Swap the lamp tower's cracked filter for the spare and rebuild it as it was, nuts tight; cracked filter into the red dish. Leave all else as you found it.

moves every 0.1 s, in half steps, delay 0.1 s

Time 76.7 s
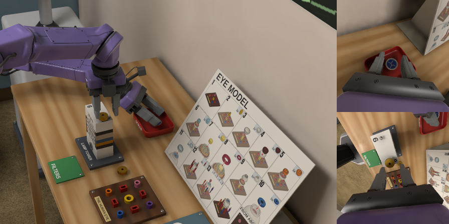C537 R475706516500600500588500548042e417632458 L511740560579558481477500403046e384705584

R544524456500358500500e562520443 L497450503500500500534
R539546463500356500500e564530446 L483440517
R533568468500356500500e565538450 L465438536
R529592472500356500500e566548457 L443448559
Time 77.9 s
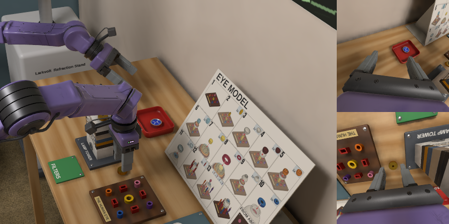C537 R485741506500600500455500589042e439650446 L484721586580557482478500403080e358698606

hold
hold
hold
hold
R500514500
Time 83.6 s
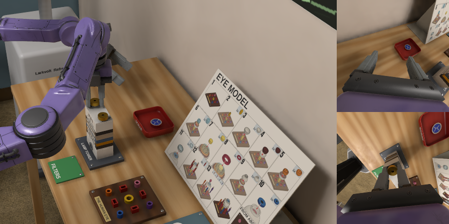C537 R463711535500600500600500505026e445671455 L482721588580558481477500403080e356698607

R497502500500638500500
R499502499500624500500
R499502499500584500500
hold
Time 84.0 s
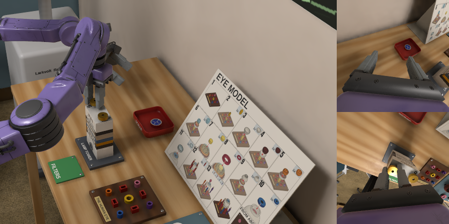C537 R463711536500600500583500444026e443665454 L482721589580558481477500403080e356698607

hold
hold
hold
hold
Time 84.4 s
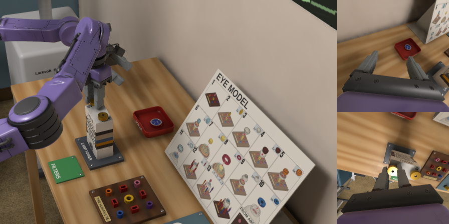C537 R463711536500600500578500438026e443665454 L482721588579558481477500403080e356698607

R500500500
hold
hold
hold
R500500500500500500500
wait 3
R500500500500500500510
R500500500500500500503
R499500496
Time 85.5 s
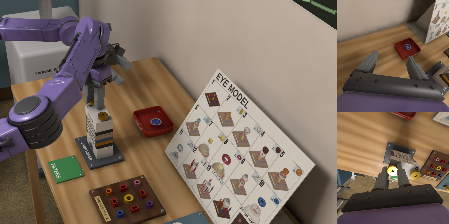C537 R463711536500600500579500438036e443665455 L482721588579558481477500403080e356698607

R492500485
R494500484
R519500512
R541500544
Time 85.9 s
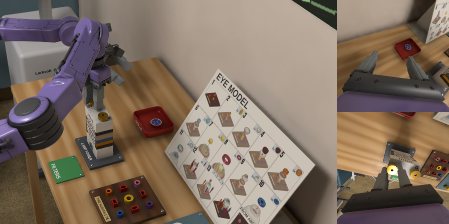C537 R462711534500600500578500438029e443664453 L482721588579558481477500403080e356698607

R538502552
R514502533
R470502481
R440500435e532480410
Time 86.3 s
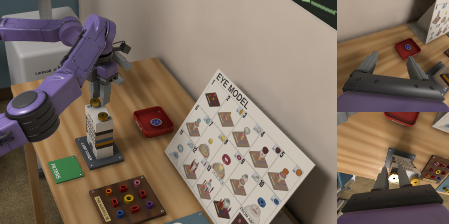C537 R466712541500600499579500438029e440665461 L483721589579558481477499403080e356698607

R448498426e533484404
R473498449
R524498508
R559500560
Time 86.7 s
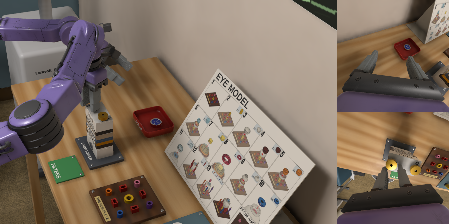C537 R460712531501600500578500438029e444664450 L482720588580558481477500403080e356698607

R554502573
R528502550
R481502493
R443500441e530484417
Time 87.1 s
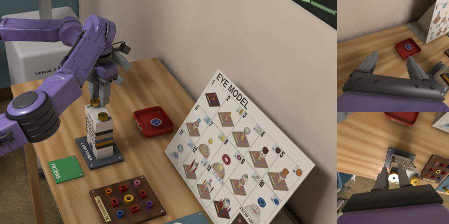C537 R467712541500600499579500438029e440666461 L483721589579558481477499403080e356698607

R445498426
R467498444
R514498498
R555500553
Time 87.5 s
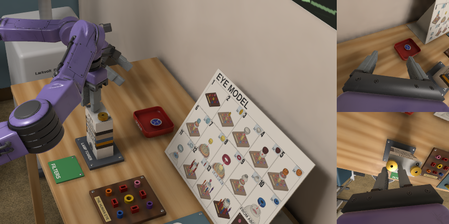C537 R460712531501600500578500438029e445664449 L482721588580558481477500403080e356698607

R557502573
R535504557
R491502505
R448500450e527486428
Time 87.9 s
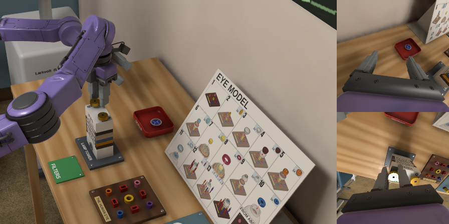C537 R467712541499600499579500438029e440666461 L482721589579558481477499403080e356698607

R442498426
R460498437
R504498486
R550500544
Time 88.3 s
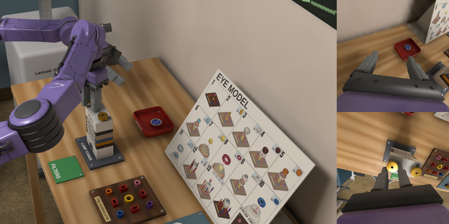C537 R460712531501600500579500438029e445664449 L482721588580558481477500403080e356698607

R559502573
R542502562
R500502518
R456500459e523488439
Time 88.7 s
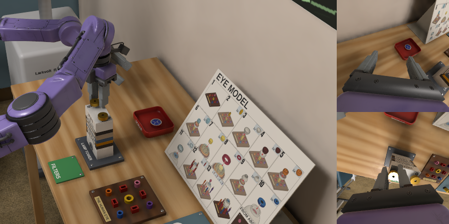C537 R467712541500600499579500438029e440666461 L482721589579558481477499403080e356698607

R441498427e536482402
R454498434
R493498474
R540500534
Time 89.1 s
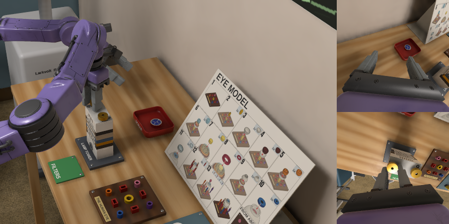C537 R460712531501600500579500438029e445664449 L482721588579558481477500403080e356698607

R560502570
R547502565
R510502529
R463500471e517492453
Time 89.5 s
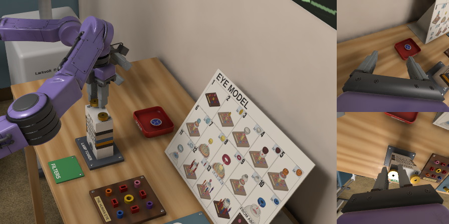C537 R467712540500600499579500438029e440666461 L482721589579558481477499403080e356698607

R439498431
R450498429
R482498462
R533500522
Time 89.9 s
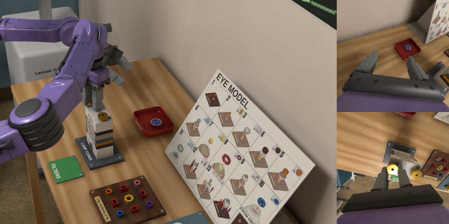C537 R460712532501600500579500438029e445664449 L483721588579558481477500403080e356698607

R560502567
R551502570
R520502541
R471500483e512494471
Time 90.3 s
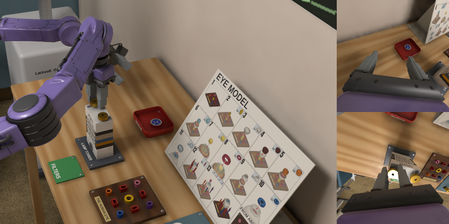C537 R466712540499600499579500438029e440666461 L482721589579558481477499403080e356698607

R440498435e534486411
R448498426e534484406
R473498452
R522498510
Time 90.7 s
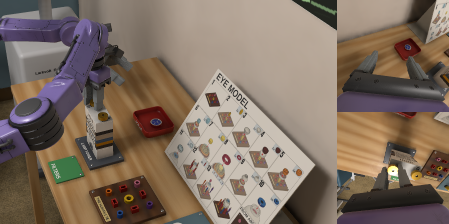C537 R460712532500600500579500438029e445664449 L483721588579558481477500403080e356698607

R559502560
R554502573
R528502550
R482502495
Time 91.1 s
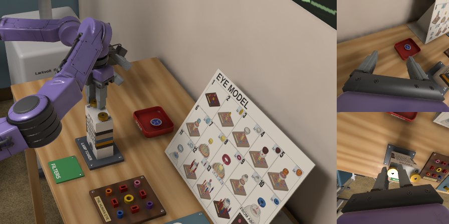C537 R466712539500600499579500438029e440666461 L482721589580558481477500403080e355698607

R444500443e530486420
R455498443
R486498478
R511498509
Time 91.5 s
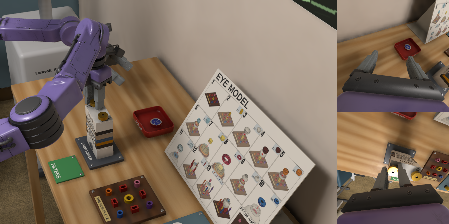C537 R461713534500600500579500438029e444665452 L483721588579558481477500403080e356698607

hold
hold
hold
hold
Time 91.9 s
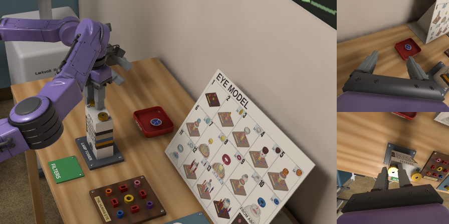C537 R463713536500600499579500438029e443665455 L482721589579558481477499403080e356698607

hold
R501500501500500500485
hold
hold
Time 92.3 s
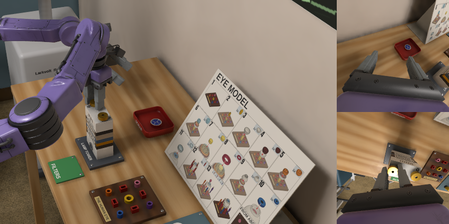C537 R463712536500600500579500438026e443665455 L482721589579558481477500403080e356698607

hold
R500500500500502500500
R500500500500536500500
R500500500500580500500
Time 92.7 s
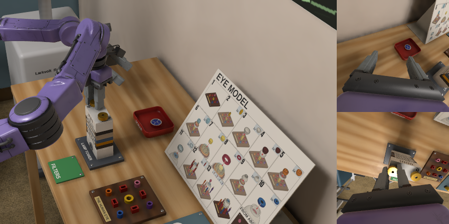C537 R463712536500600500576500436025e443665455 L482721588579558481477500403080e356698607

R500500500500620500500e487468501
R500500500500640500500
R500500500500646500500
R501500499500648500500e480460504
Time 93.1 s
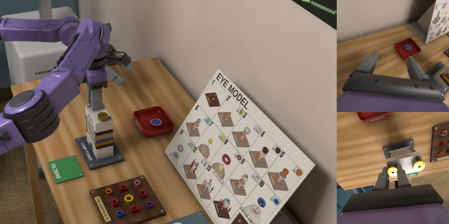C537 R463712536500600500519500402025e441659455 L482721588579558481477500403080e356698607

R501500499499650499500
R501500499499650499500e478464509
R501500499499650499500
R501500499499650499500
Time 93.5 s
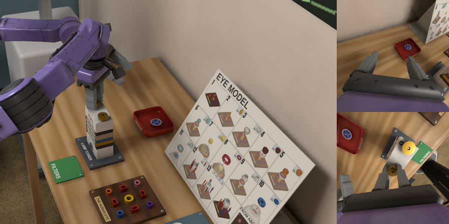C537 R463713536500600500441500419025e437653456 L482721589580558481477500403080e356698607

R501500499499650499500
R500500497499650499500e469466514
R500500497499650499500
R500500497500650500500
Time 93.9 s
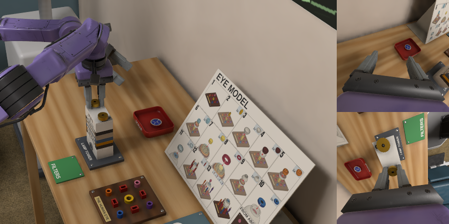C537 R463713536500600500401500487025e432647458 L482721589579558481477500403080e356698607

R500500497500650500500
R500500497500650500500e466474519
R499500499499650499500
R499500499499650499500
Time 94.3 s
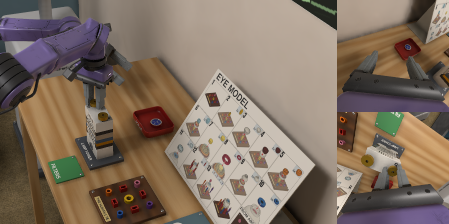C537 R463713536500600500423500564025e427643461 L482721589579558481477500403080e356698607

R499500499499650499500
R499500499500650500500e465484523
R499500499500650500500
R499500499500648500500
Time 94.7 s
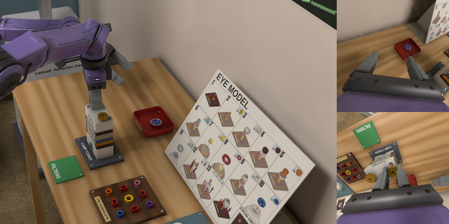C537 R463713536500600500493500600025e421640465 L482721588579558481477500403080e356698607

R499500499500626500500e476492518
R499500499500596500500e490496509
R500500500500490500500e501500499
hold
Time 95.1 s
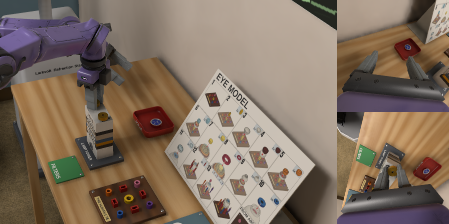C537 R463713536500600500544500590026e418639467 L482721588579558481477500403080e356698607

hold
R500500500500480500500
hold
R499500499500500500500
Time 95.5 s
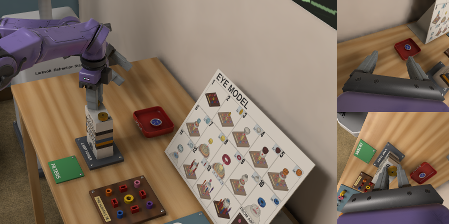C537 R463713536500600500527500596025e419639467 L482721588579558481477500403080e356698607

R499500499500536500500e497498500
R497498497500582500500e494498502
R497498497500622500500e496498501
R499498496500636500500
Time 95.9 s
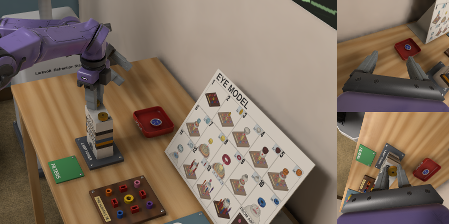C537 R463713536500600500555500583026e418639467 L482721589579558481477500403080e356698607

R499498496500608500500
R499498496500566500513
hold
hold
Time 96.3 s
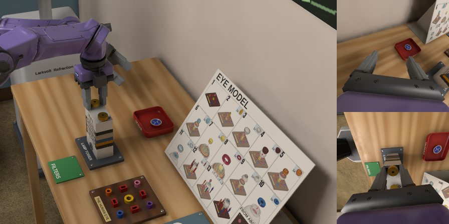C537 R463712536500600500587500550040e416639468 L482721588579558481477500403080e356698607

hold
hold
R500484500
R499464499500500500540
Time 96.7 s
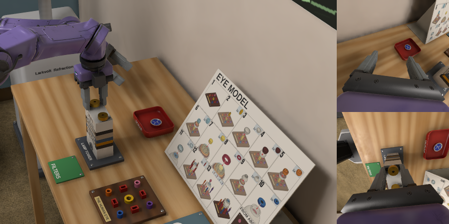C537 R463712535500600500587500549040e416638468 L482721588579558481477500403080e356698607

R492438488
R485420474
R470418449
R458426425e460432428
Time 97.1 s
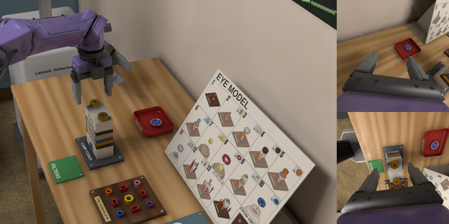C537 R461702532500600500587500549080e413633464 L482721589579558481477500403080e356698607

R450436413e455428417
R449446409
R455458422
R465470440
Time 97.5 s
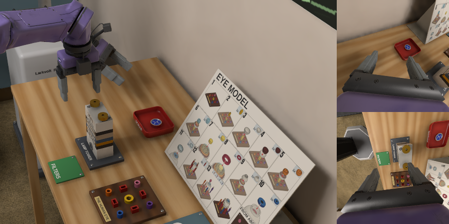C537 R454692519501600501587499549080e406623451 L482721588579558481477500403080e356698607

R478482463
hold
hold
R499500499499500501500
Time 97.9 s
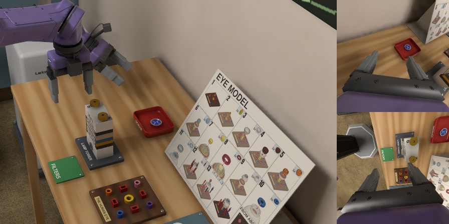C537 R451690514500600500587499549080e403620447 L482721588579558481477500403080e356698607

hold
hold
hold
hold
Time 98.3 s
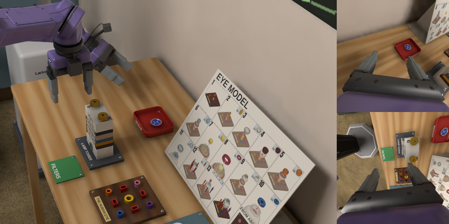C537 R451690514500600500587500549080e403620447 L482721588579558481477500403080e356698607

hold
hold
hold
hold
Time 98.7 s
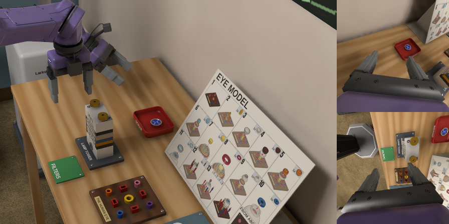C537 R451690514500600500587500549080e403620447 L482721588579558481477500403080e356698607

done
